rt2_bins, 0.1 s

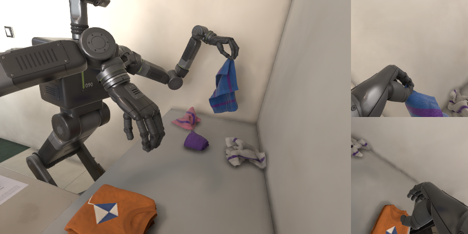R 478 -229 1063, -1 0 -100, 100 8 -1, 50, tips 15 14 124, 21 79 125, 4 79 125, -12 79 122, -28 81 110. L 528 418 1223, 56 -11 -82, -81 14 -57, 0, tips 15 -48 121, 21 -56 125, 4 -59 125, -13 -53 122, -28 -56 109. Base. Camera 715 -563 1304, -38 83 -40, 89 45 9

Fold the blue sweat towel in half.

0 127 129 128 130 128 128 123 128 128 128 128 128 128 128 128 128 128 128 128 128 128 128 128 126 128 128 128 128 254 128 128 128 128 128 128 128 128 128 128 128 128 128 128 128 128 128 128
